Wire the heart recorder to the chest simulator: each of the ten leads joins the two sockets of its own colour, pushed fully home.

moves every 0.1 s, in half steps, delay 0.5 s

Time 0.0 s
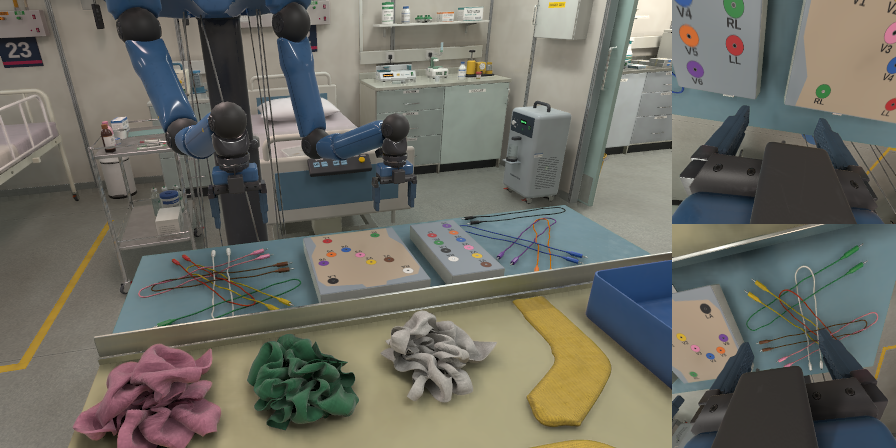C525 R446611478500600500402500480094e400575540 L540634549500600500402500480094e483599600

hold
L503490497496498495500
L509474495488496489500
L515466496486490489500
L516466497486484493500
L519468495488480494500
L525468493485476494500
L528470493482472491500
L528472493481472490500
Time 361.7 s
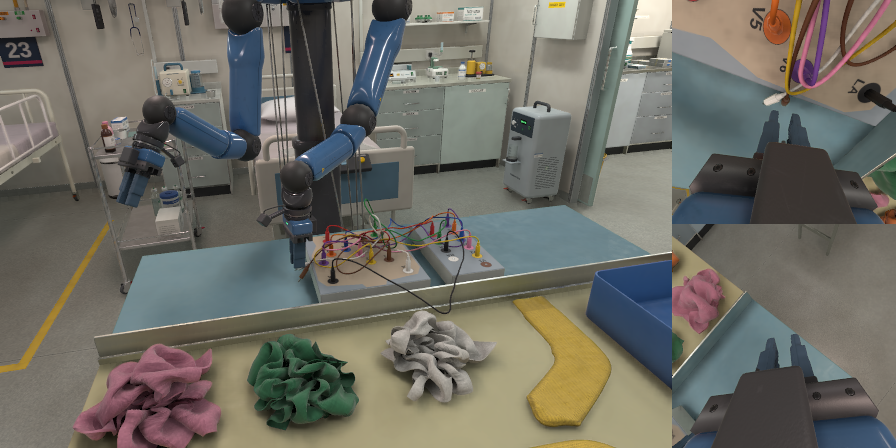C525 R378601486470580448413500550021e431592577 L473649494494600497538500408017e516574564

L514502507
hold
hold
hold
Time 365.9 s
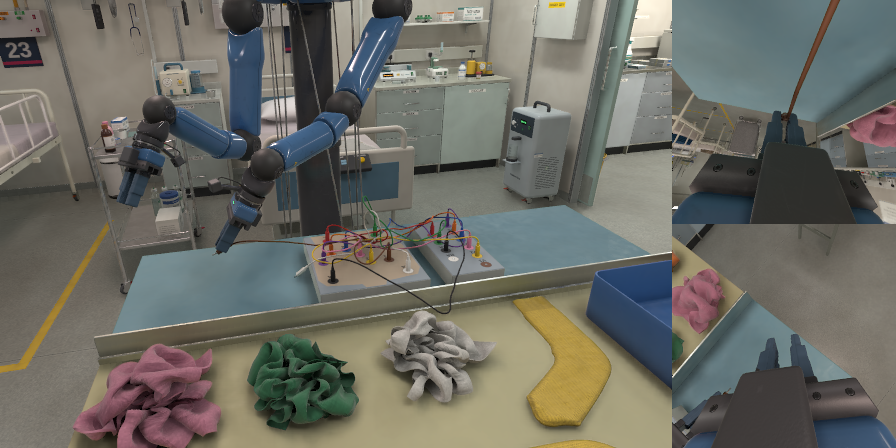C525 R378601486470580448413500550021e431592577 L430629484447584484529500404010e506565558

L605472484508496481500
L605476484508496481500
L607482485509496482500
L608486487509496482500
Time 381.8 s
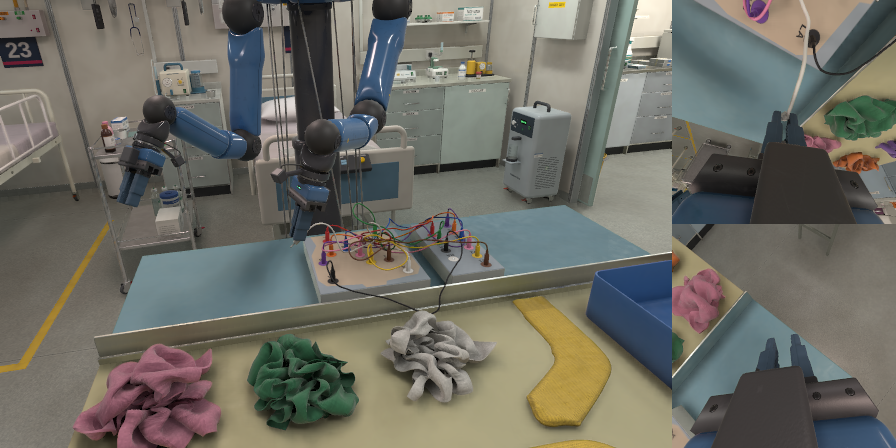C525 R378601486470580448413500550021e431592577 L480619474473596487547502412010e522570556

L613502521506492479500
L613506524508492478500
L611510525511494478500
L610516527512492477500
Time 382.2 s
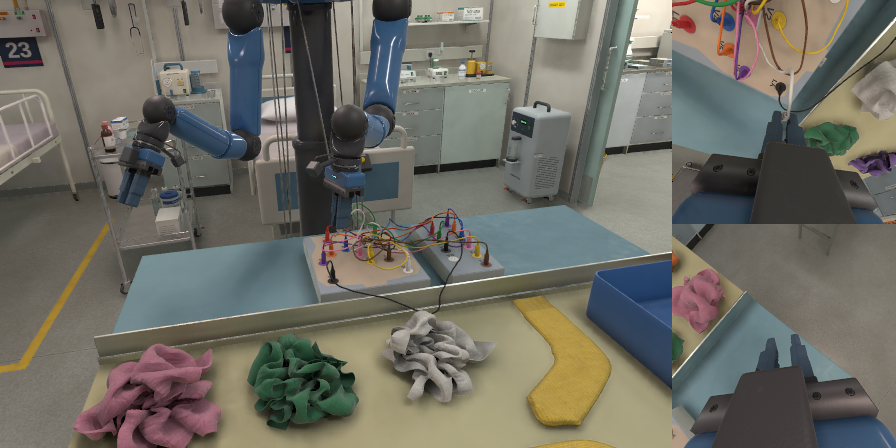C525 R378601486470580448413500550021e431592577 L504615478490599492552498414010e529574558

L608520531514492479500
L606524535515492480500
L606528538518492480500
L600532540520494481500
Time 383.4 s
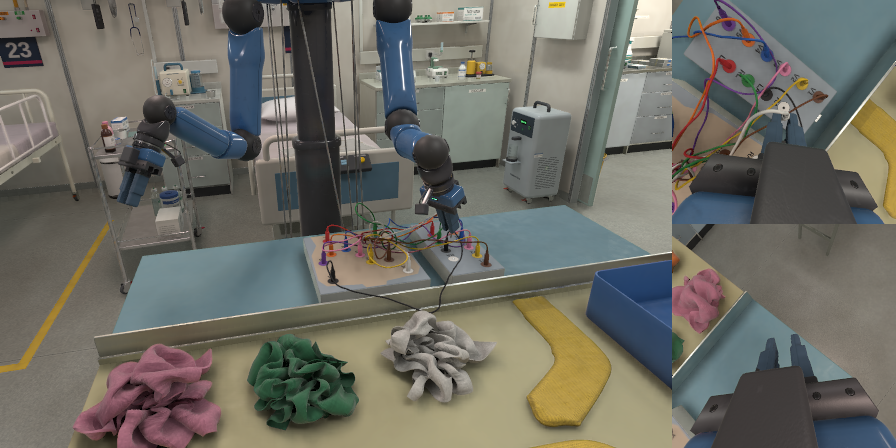C525 R378601486470580448413500550021e431592577 L572630499533590527564500423010e547579564

L501500502500500500500
hold
hold
L496506495497500500500
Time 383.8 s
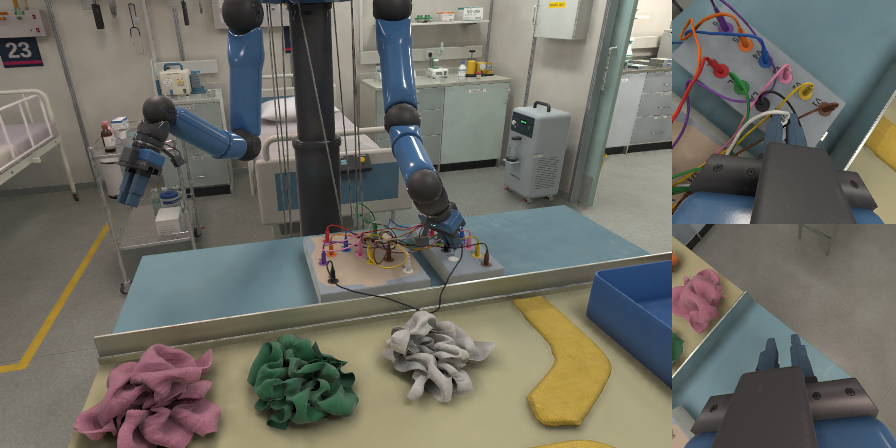C525 R378601486470580448413500550021e431592577 L573640500542582538566501425010e545573556

L496514493
L498516494
L499514498
L498514501
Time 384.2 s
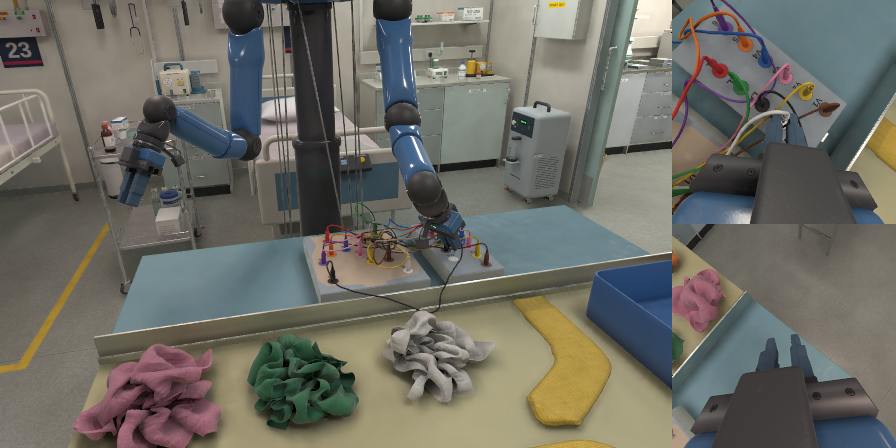C525 R378601486470580448413500550021e431592577 L573641500543582539566501425010e545573555

L500514500
L498510501
hold
hold
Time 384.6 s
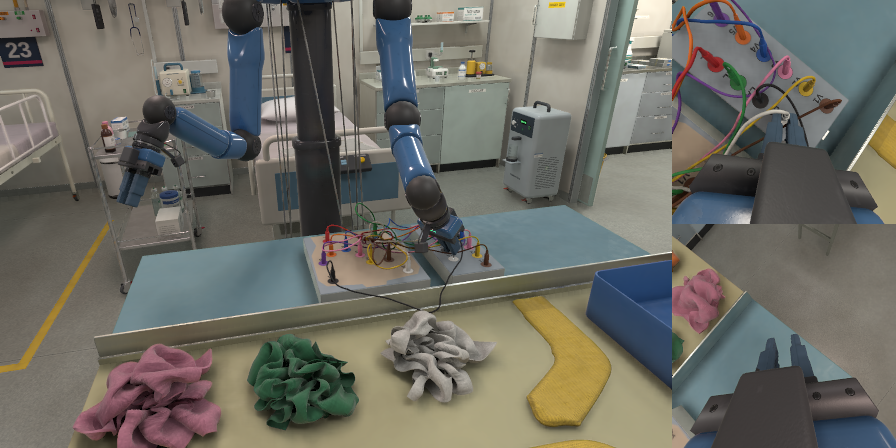C525 R378601486470580448413500550021e431592577 L573644499543582538566500425010e545571553

hold
L500510503
L500516503500500503500
L498518504
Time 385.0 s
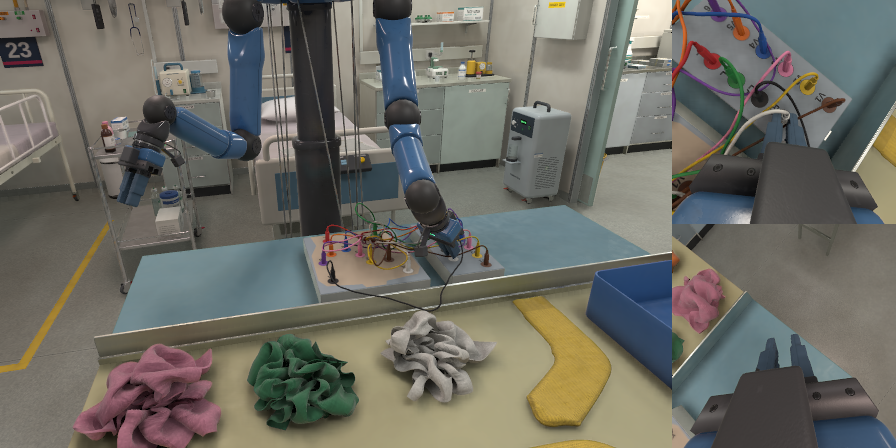C525 R378601486470580448413500550021e431592577 L573646499543582537566499425010e545570552

L499520506
L499518506501500504500
L499516506
hold
hold
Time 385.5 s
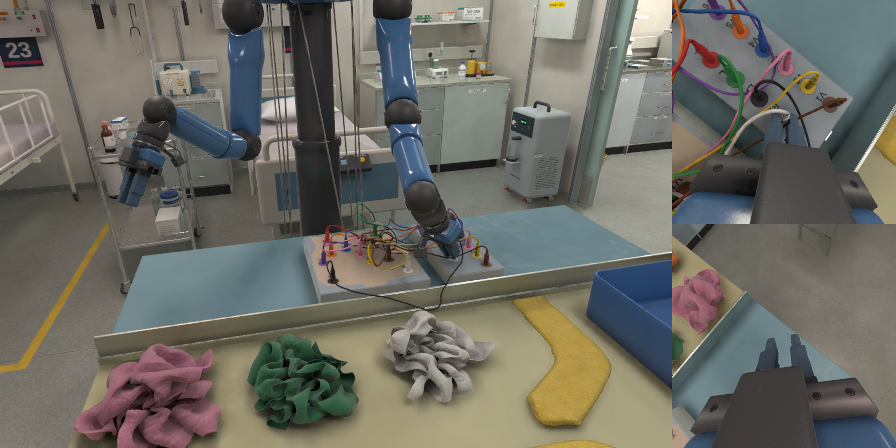C525 R378601486470580448413500550021e431592577 L573647499543582538566499425010e545570551

hold
L499520506499500506500
L499524506
hold
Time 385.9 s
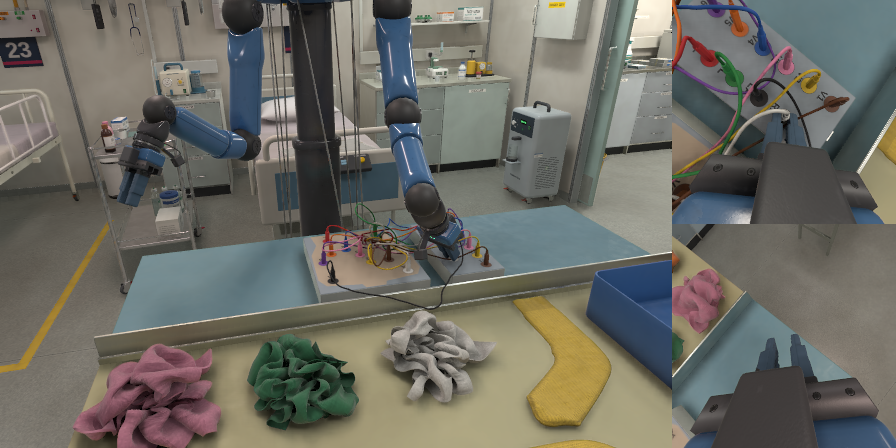C525 R378601486470580448413500550021e431592578 L573648499543582538566499425010e545569550

hold
hold
L499516506
L499508506500500503500
L500502503
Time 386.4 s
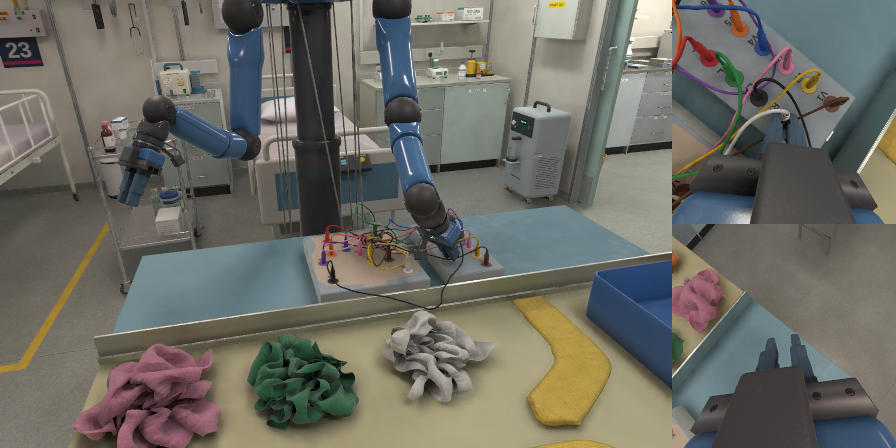C525 R378601486470580448413500550021e431592578 L573648499544582538566499425010e545568550

L500498503
L500496503
hold
hold
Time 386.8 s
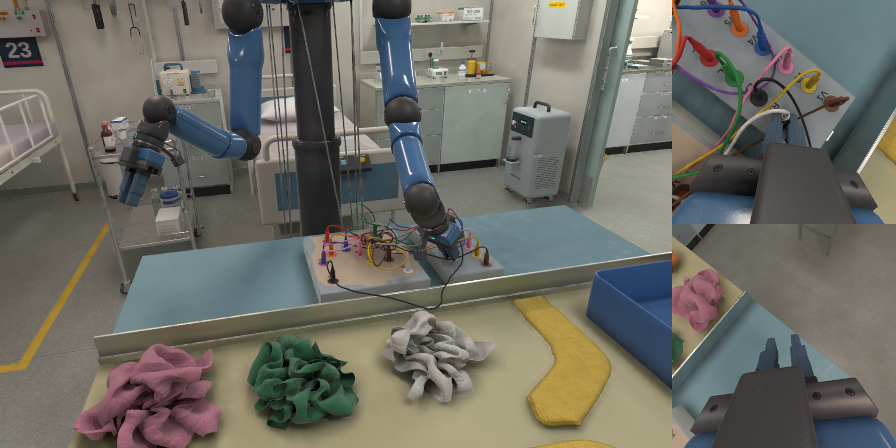C525 R378601486470580448413500550021e431592578 L573648499544582538566499425010e545568550

L500498503502498499511
hold
L500500503
L498500501
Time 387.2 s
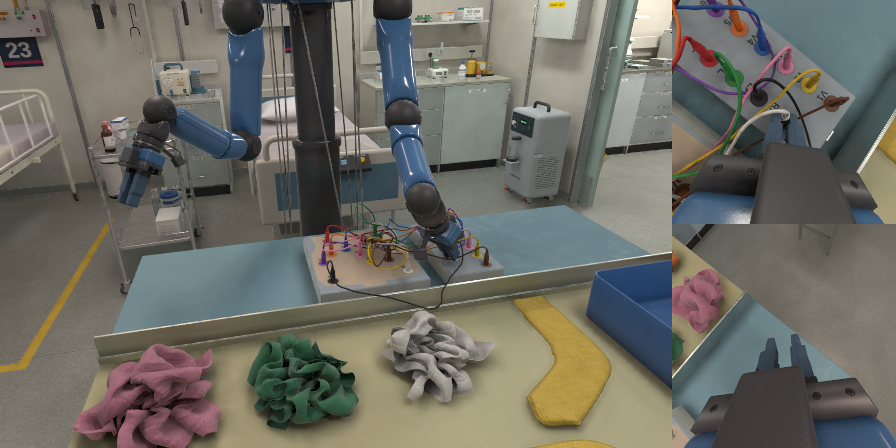C525 R378601486470580448413500550021e431592577 L573648499543582537566500425010e545570552

L489496493
L482490484500502500500
L479474478500504500500
L481456480500508500500
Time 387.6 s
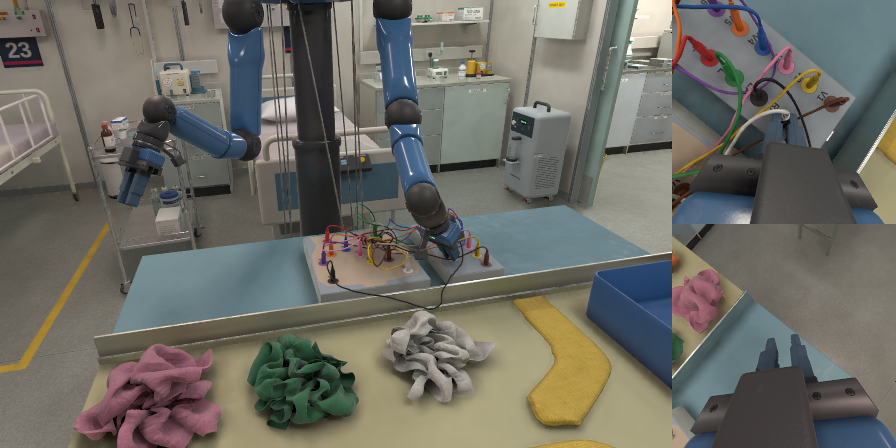C525 R378601486470580448413500550021e431592577 L573648499543582538566499425010e545570551

L491434486500516500500
L506420498500524500500
L530420514500530500500
L552426529500534497500
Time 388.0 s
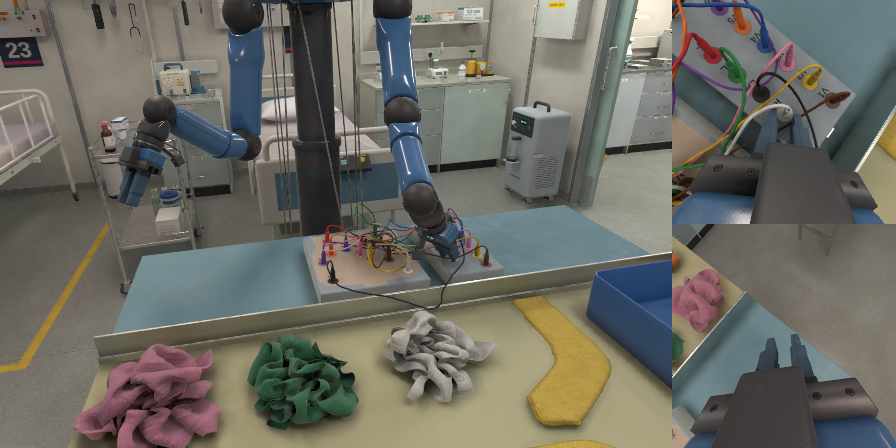C525 R378601486470580448413500550021e431592577 L571647498543582538566500425021e544567549

L568436542500534497500
L576446549502536499500
L580454554503536497500
L583460554502536496500
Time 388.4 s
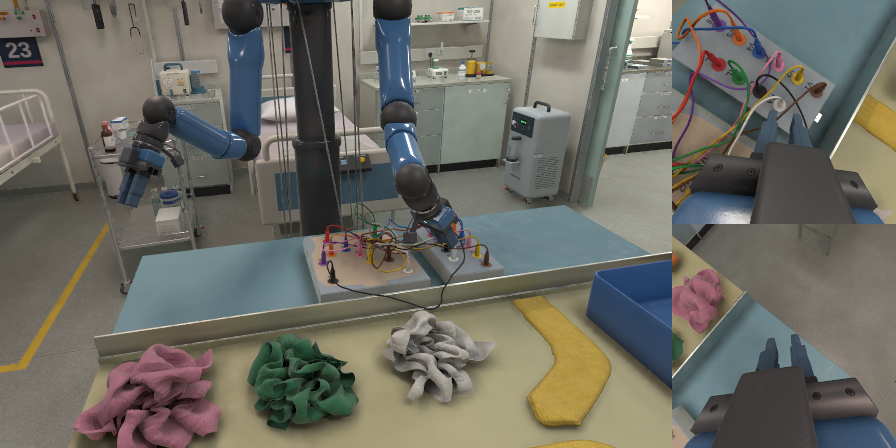C525 R378601486470580448413500550021e431592577 L569633494547582532557499418021e542572555

L584466555500536497500
L582470557500536497500
L584474558500536497500
L582476557500536497500
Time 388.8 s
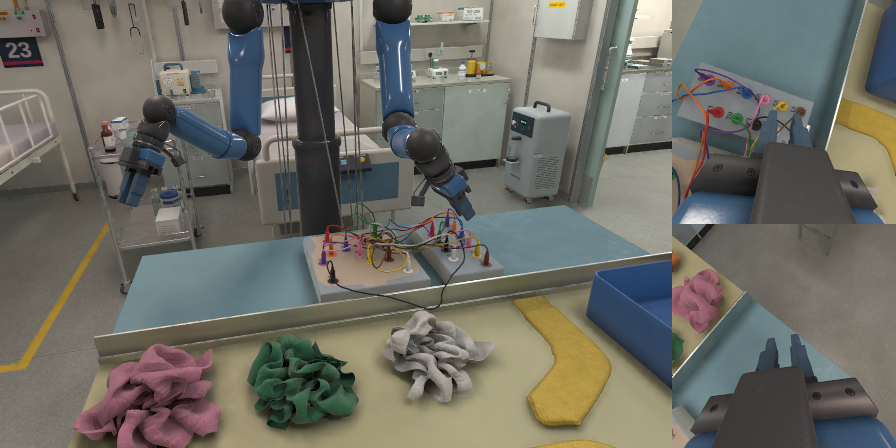C525 R378601486470580448413500550021e431592577 L580620501554582520536499407021e546583571

L582478557500536497500
L582480557502536499500
L581482555502536499500
L578482555500536497500
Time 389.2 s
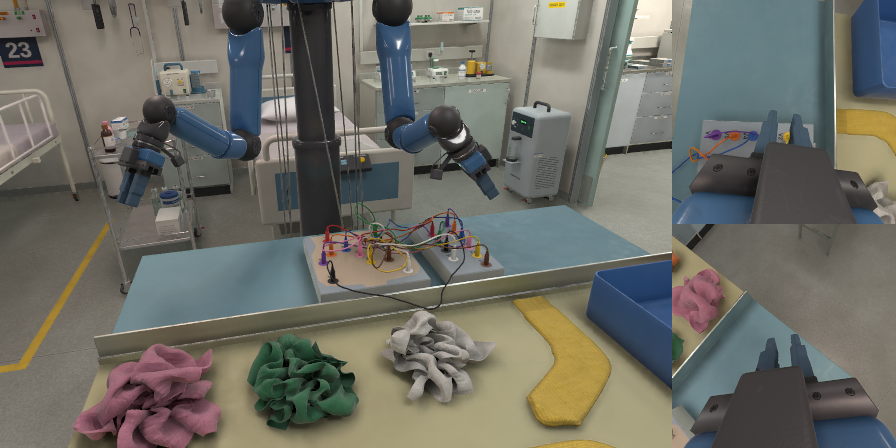C525 R378601486470580448413500550021e431592577 L600611514558581502505499400021e549589587

L573482551500536497500
L565486545500534497500
L552488535500530497500
L537490526500526497500
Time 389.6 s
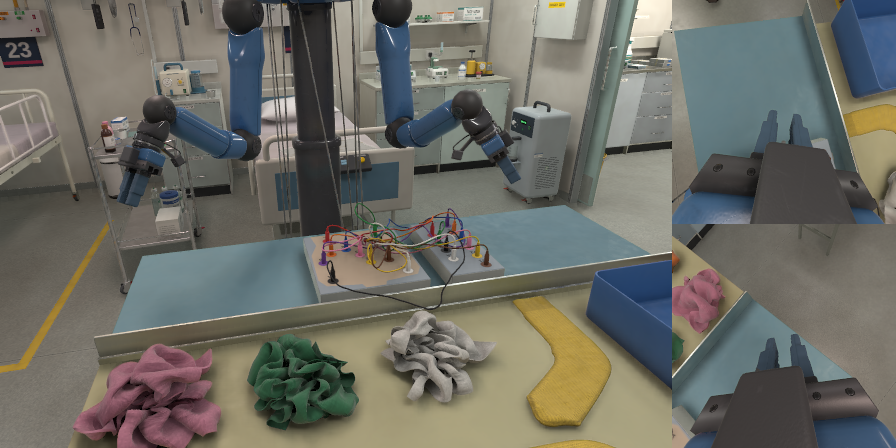C525 R378601486470580448413500550021e431592577 L616607525558581488481499402021e550592599

L519494513502516499500
L505498503
hold
hold
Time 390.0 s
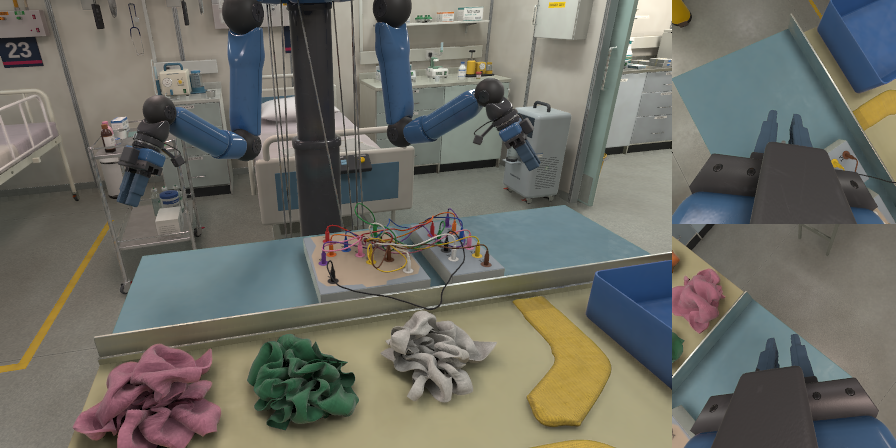C525 R378601486470580448413500550021e431592577 L633603537553580472455499411021e552592604

hold
hold
hold
hold
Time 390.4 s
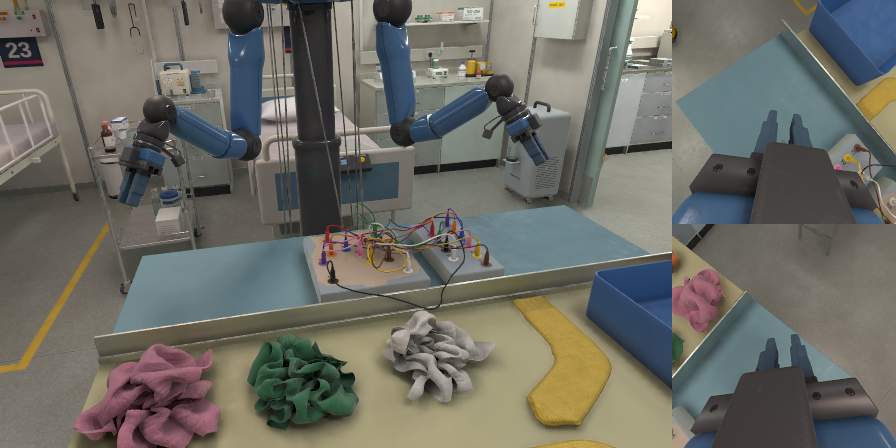C525 R378601486470580448413500550021e431592577 L640601542549580464441500419021e554592604

hold
hold
hold
hold
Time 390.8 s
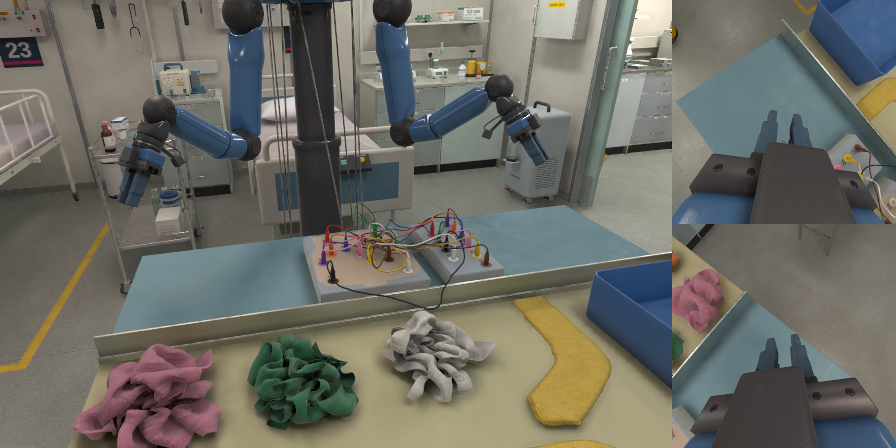C525 R378601486470580448413500550021e431592577 L640601542549580464441500419021e554592604

hold
hold
hold
hold
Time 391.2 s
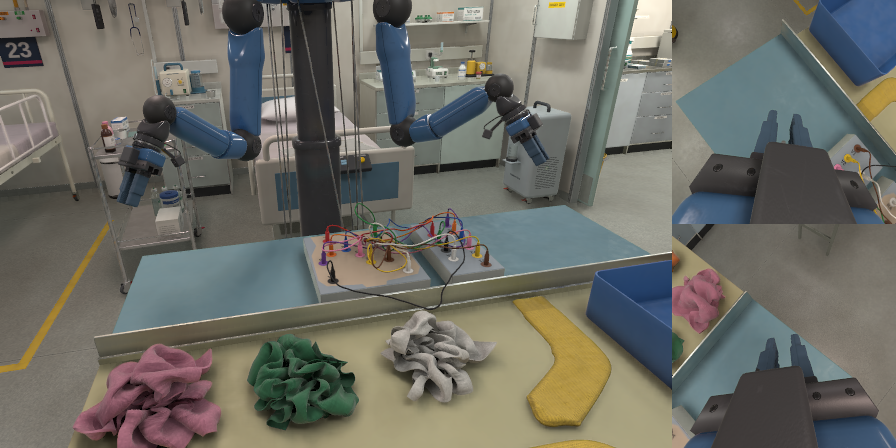C525 R378601486470580448413500550021e431592577 L640601542549580464441500419021e554592604

hold
hold
hold
hold
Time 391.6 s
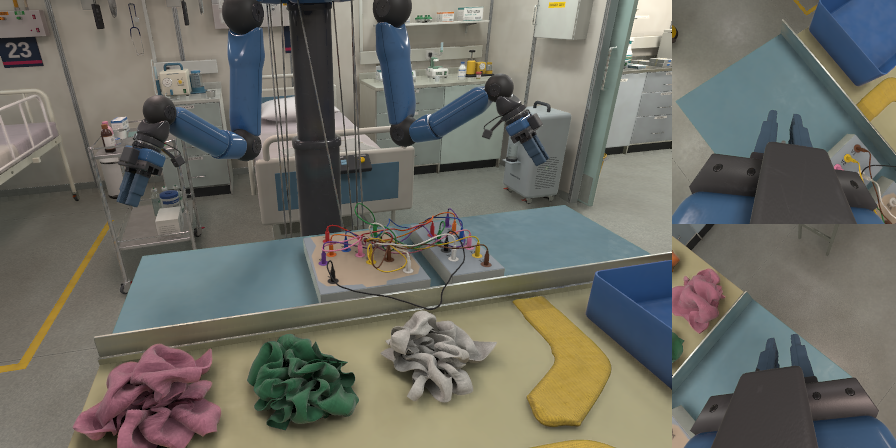C525 R378601486470580448413500550021e431592577 L640601542549580464441500419021e554592604

done
